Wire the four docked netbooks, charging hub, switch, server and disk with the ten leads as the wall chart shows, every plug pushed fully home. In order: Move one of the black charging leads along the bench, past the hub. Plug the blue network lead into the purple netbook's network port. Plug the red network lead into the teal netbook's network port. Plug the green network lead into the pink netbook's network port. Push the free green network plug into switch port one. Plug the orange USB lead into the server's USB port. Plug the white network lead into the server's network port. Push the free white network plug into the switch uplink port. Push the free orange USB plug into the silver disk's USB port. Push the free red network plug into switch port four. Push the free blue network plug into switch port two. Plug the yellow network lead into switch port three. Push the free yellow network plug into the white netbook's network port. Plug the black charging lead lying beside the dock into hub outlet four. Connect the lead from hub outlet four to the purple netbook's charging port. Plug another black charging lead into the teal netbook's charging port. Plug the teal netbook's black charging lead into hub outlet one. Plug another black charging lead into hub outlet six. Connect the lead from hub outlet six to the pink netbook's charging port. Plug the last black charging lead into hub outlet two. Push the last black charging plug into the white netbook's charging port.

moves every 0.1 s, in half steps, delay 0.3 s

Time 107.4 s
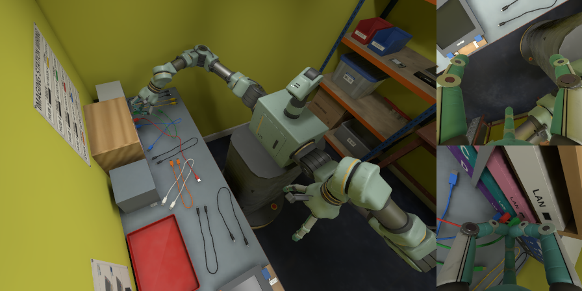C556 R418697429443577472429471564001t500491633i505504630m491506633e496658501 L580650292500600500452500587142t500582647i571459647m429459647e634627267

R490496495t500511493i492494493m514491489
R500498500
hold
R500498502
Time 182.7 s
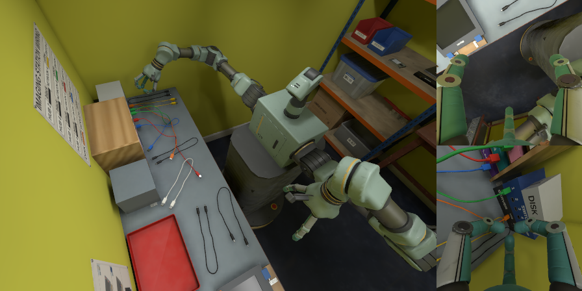C556 R419689462442574467421460547019t500483632i515509633m485509633e511666515 L580650292500600500452500587142t500582647i571459647m429459647e634627267

R576516361500478494500e464464467
R572526361500478496500e457458457
R570536361500478496500e450464448
R568542359502478494500e442464440
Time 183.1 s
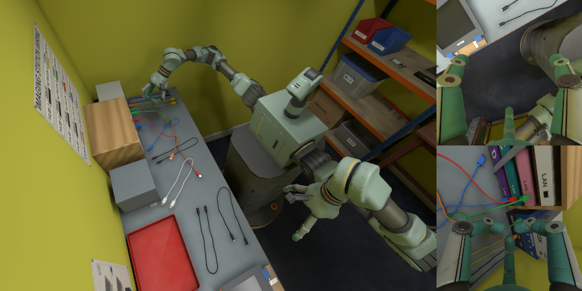C556 R431688444448576462416462539018t500483632i515509633m485509633e508664513 L580650292500600500452500587142t500582647i571459647m429459647e634627267

R566546358500476494500e437464427
R568540359500476494500
R570534361500478496500
R574526361502478496500
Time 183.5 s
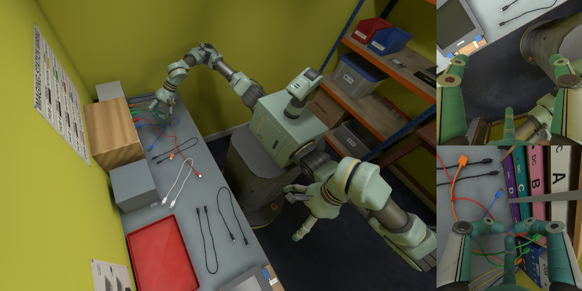C556 R443694418455578456411464527018t500483632i515509633m485509633e501657506 L580650292500600500452500587142t500582647i571459647m429459647e634627267

R574524361502478496500
R574524361502478496500
R574524361500478496500e443480368
R574524361500480496500e450482362
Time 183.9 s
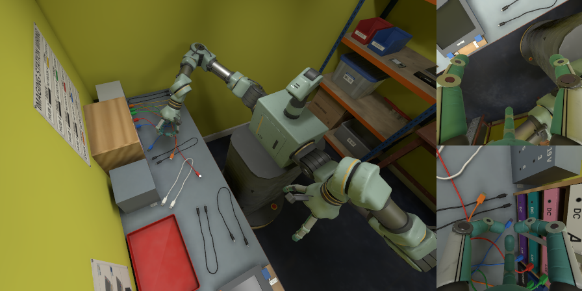C556 R454700394463580452407466515018t500483632i515509633m485509633e490651491 L580650292500600500452500587142t500582647i571459647m429459647e635627267

R572524361500480496500e458486357
R568524361502482496500
R560522360502482496500
R530518366500484496500
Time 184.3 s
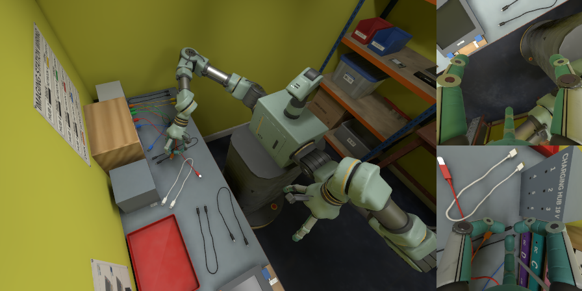C556 R466705371471581449405468503018t500483632i515509633m485509633e480647471 L580650292500600500452500587142t500582647i571459647m429459647e635627267

R497516377500486498500
R459510403500488498500
R435508429500490498500
R427510453500492500500
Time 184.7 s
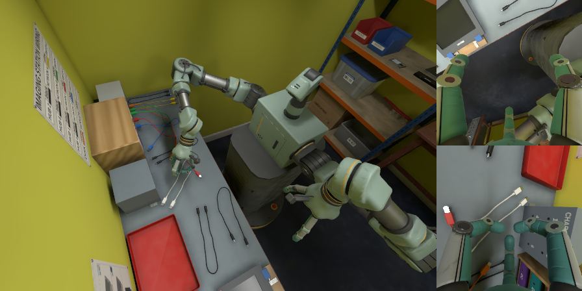C556 R475708351477583448405470494018t500483632i515509633m485509633e475646446 L580650292500600500452500587142t500582647i571459647m429459647e635627267

R434516467498494500500
R455524481
R475528490
hold
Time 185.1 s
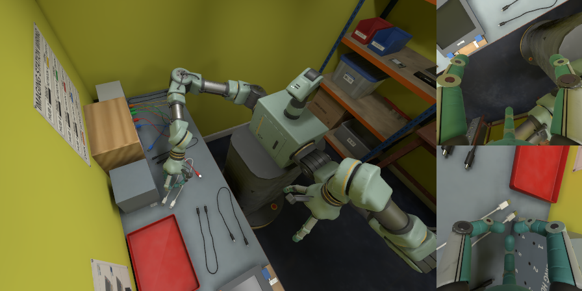C556 R469711334482583448405472488018t500483632i515509633m485509633e475650434 L580650292500600500452500587142t500582647i571459647m429459647e635627267

R498510502
hold
hold
hold
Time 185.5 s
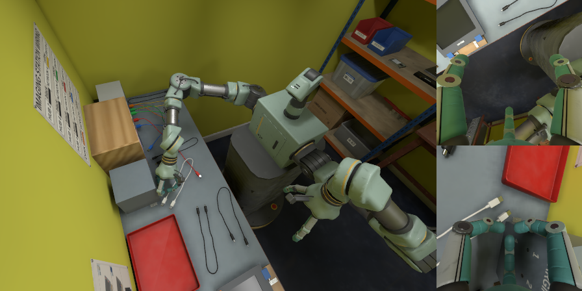C556 R461715331483583447405472486018t500483632i515509633m485509633e474654432 L580650292500600500452500587142t500582647i571459647m429459647e635627267

hold
hold
R500498504
hold
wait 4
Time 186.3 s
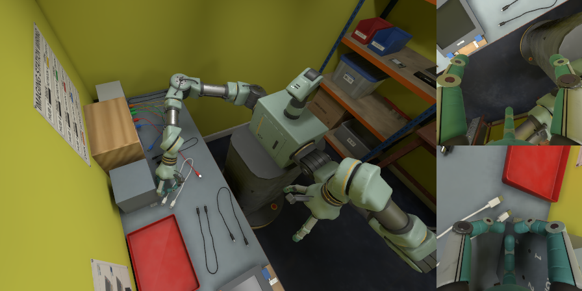C556 R461716331483583447405472486018t500483632i515509633m485509633e474654432 L580650292500600500452500587142t500582647i571459647m429459647e635627267

hold
R500516498502502500500
R501536492502506500500
R501554486502508498500
R499556486502508498500
R499552490
R500544494500504500500
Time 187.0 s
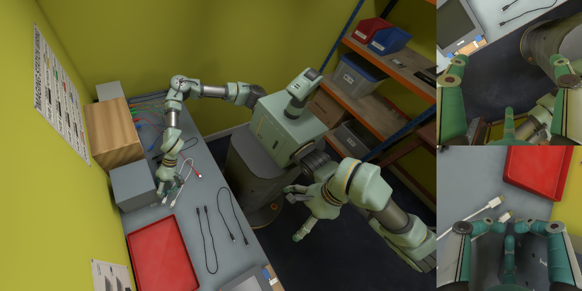C556 R461718330483583448405472487018t500483632i515509633m485509633e474655431 L580650292500600500452500587142t500582647i571459647m429459647e635627267

R502536498
R502526500
hold
hold
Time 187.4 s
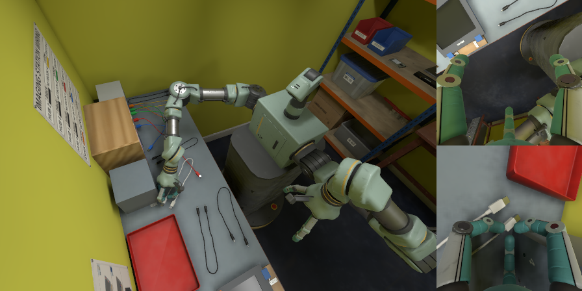C556 R461728328482584449404473490018t500483632i515509633m485509633e474660427 L580650292500600500452500587142t500582647i571459647m429459647e635627267

Rt500504501i496497500m504497500
hold
Rt500504501i495497500
Rt500505500i499500500m504497500
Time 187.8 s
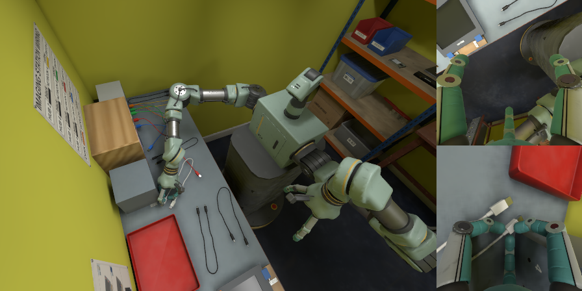C556 R461730328481584449404473491018t500484632i515508633m486510633e474662426 L581650292500600500452500587142t500582647i571459647m429459647e635627267

Rt500501499i499500499m501499499
Rt500502497i496498497m504497497
Rt500503497i494497497m505496496
Rm504497497
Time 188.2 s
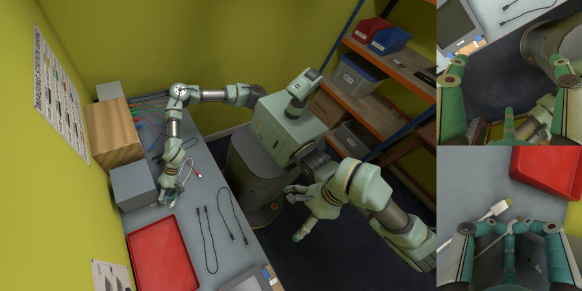C556 R461730328481584449404473491011t500488634i513507633m489507633e474662426 L580650292500600500452500587142t500582647i571459647m429459647e635627267

Ri496498499
R500502502i497499499
R502500504
R504498504
R508494507
R515490509
R519484511i499498500m504497497
R523478514i500499501m502498498
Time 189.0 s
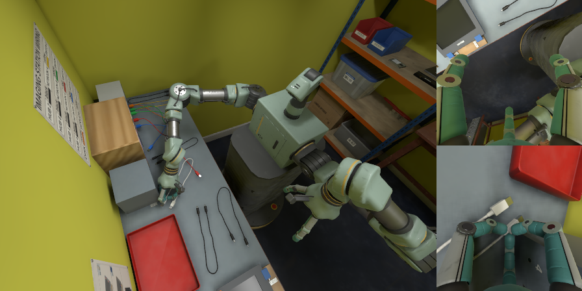C556 R461730328481584449404473491009t500488632i510506631m489507632e474662426 L580650292500600500452500587142t500582647i571459647m429459647e635627267

R519470511m502498499
R515464509
R508460507t500501500i499500499m501498499
R506460504m501498499
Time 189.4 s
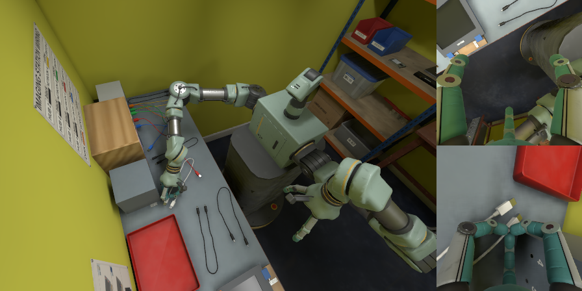C556 R464729329481584449404473491006t500489632i509505631m491506631e473661428 L580650292500600500452500587142t500582647i571459647m429459647e635627267

R502466502
R502478502i499500500
hold
hold
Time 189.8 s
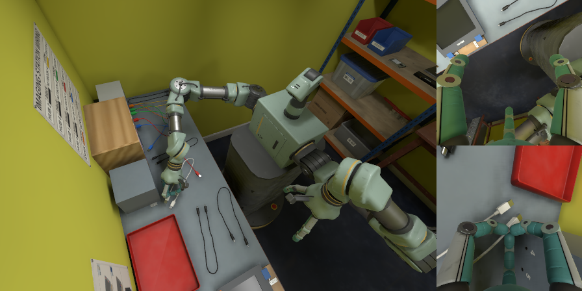C556 R465723330481584449404473491005t500489632i509505631m491505632e474657429 L580650292500600500452500587142t500582647i571459647m429459647e635627267

hold
R504474522t500503498i497498498m504497497
R511450543498502502500t500506497i494497496m507496495
R515422565496504502500t500506496m508495494
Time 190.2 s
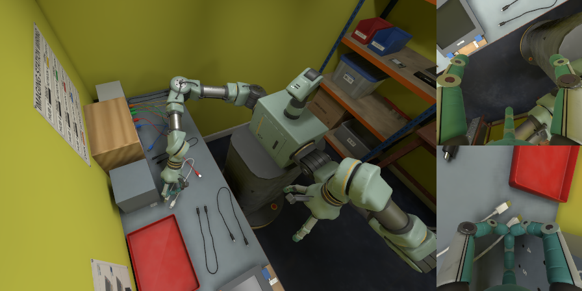C556 R465721330481584449404473491005t500489632i509505631m491505632e474656429 L580650292500600500452500587142t500582647i571459647m429459647e635627267

R520406580494504502500t500503498i498499500m505496497
R522394584492506503500t500504498i497498499m506495496
R522388584492506503500t500505497i496498498m507495495
R520384578490506503500t500507496i495497496m509494493
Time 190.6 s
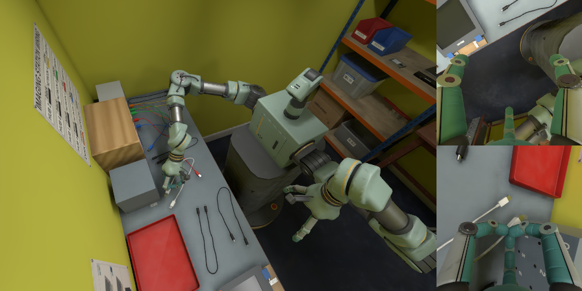C556 R467713337480583448404472492002t500490632i506503629m492506632e474652435 L580650292500600500452500587142t500582647i571459647m429459647e635627267

R519382574490506503500t500508495i493496495m510493492e530444584
R517378567490508503500t500509494i492495494m512492491
R518374561490508505500t500508495i493496496m510493492
R516370553490508505500t500507496i495497497m509494493
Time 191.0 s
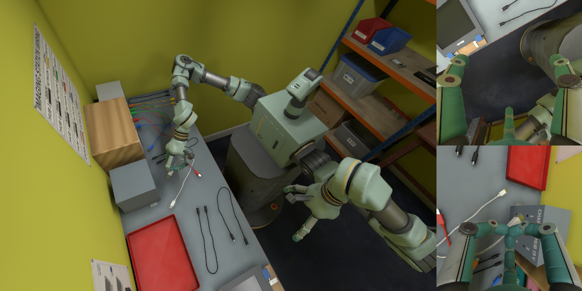C556 R470695350476580445405470497001t500491632i505503629m492506632e477643450 L580650292500600500452500587142t500582647i571459647m429459647e635627267

R515368549490508505500
R511366543488508505500m509493493
R511364537488510505500
R510364535488510505500
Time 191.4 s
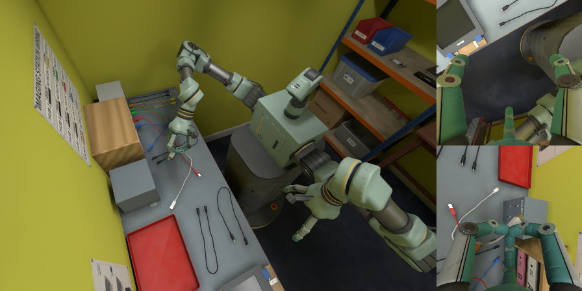C556 R472677358472576441406467503001t500491633i505503630m492506633e483634463 L580650292500600500452500587142t500582647i571459647m429459647e635627267

R512362533489510507500
R510364533489508507500
R510362533489508507500e541452517
R510364533490508505500e541452513
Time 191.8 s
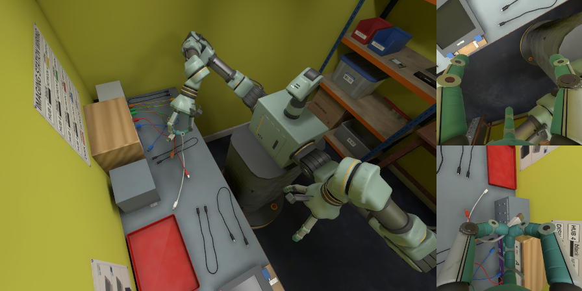C556 R474652365466570438407465511001t500491633i505503630m492506633e489627470 L580650292500600500452500587142t500582647i571459647m429459647e635627267

R510362533490508505500e541450509
R512362533490508505500
R512364533489508507500
R510366533491506507500
